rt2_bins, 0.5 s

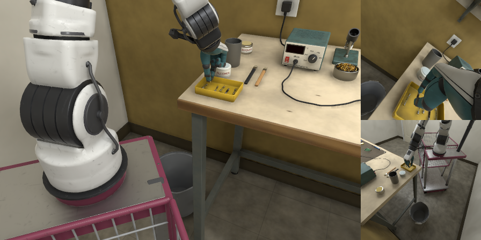R 538 -492 907, 1 -1 -100, 71 -70 1, 6, tips 15 31 125, 16 60 125, 7 44 68, -10 41 60. Camera -194 -189 1320, 78 -21 -60, -29 -96 -4

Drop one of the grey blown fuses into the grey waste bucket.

0 127 128 137 128 128 128 255 128 128 128 128 128 128 128 128 128 128 128 128
